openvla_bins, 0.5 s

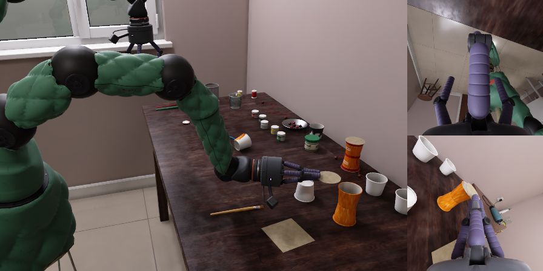R 305 108 912, 98 6 -21, -3 -91 -42, 4. L -207 -232 1166, 2 91 42, 86 19 -47, 102. Camera 624, -3 -91 -42

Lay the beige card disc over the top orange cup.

150 137 125 129 129 129 2 128 128 128 128 128 128 255
